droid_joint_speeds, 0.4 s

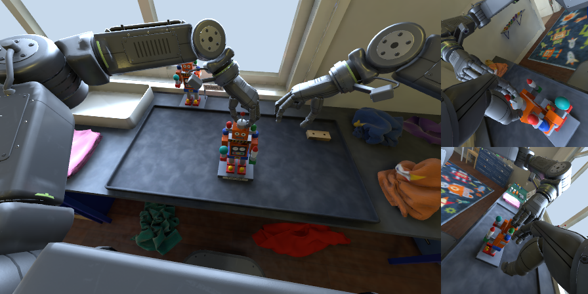R joints 105 55 -95 105 129 -63 -35, 458 -127 266, -12 10 -99, 15 99 8, 47, tips 13 12 104, 20 72 105, 5 71 105, -8 34 55, -18 33 50. L joints 103 30 -95 95 128 -63 -48, 463 -1 244, 0 -1 -100, 27 96 -1, 18, tips 9 -25 104, 20 -56 105, 5 -55 105, -8 -36 47, -18 -35 43. Torso joints 613. Base. Camera 128 10 556, 61 9 -79, 14 -99 0

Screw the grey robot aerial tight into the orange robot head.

[-0.17, 0.19, -0.32, 0.20, 0.07, 0.79, 1.12, 0.36, 0.000, -0.017, 0.001, 0.000, 0.003, 0.000, 0.000, 0.002, 0.001, 0.000, -0.001, 0.003, 0.000, -0.001, 0.002, 0.02, 0.00, -0.03, 0.01, 0.01, 0.03, 0.02, 0.97, 0.005, 0.010, 0.004, 0.002, -0.009, 0.004, 0.000, -0.003, 0.001, 0.000, 0.000, 0.000, 0.000, 0.000, 0.000, 0.000, 0.000, 0.000, 0.000]
